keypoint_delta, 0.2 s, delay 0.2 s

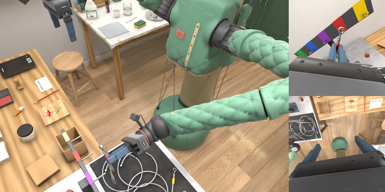R -284 403 670, 0 100 0, -67 0 74, 110. L -107 639 293, -80 0 -60, -40 74 53, 9. Camera 915, 0 75 66, 100 0 0

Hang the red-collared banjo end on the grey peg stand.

R500500500500500499500501499 L489512492503486495496497506
